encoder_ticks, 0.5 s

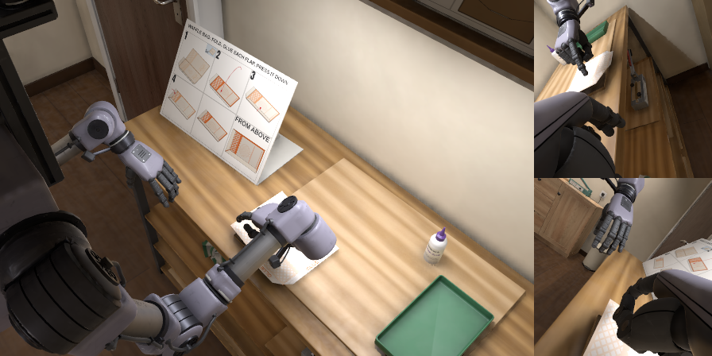R joints 16 -8 94 47 -102 -73, 459 -53 48, -2 28 -96, 3 96 28, 0, tips 33 78 94, 26 110 121, 5 41 64, -11 37 58, -27 36 55. L joints -13 20 129 50 -89 -47, 332 231 51, 0 0 -100, -39 92 0, 96, tips 15 12 123, 26 -105 124, 5 -106 125, -16 -106 122, -40 -102 103. Torso joints 478. Base. Camera 35 -595 1033, 42 51 -75, 77 -64 0
2225,1956,3116,2582,888,1223,0,33,78,94,26,110,121,5,41,64,-11,37,58,-27,36,55,1895,2276,3516,2619,1034,1508,96,15,12,123,26,-105,124,5,-106,125,-16,-106,122,-40,-102,103,478,0,0,2048

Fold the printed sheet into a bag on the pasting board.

2223,1955,3118,2581,887,1223,0,33,78,94,26,110,121,5,41,63,-11,37,58,-27,36,55,1893,2275,3517,2618,1034,1508,96,15,12,123,26,-105,124,5,-106,125,-16,-106,122,-40,-102,103,478,79,-8,1914
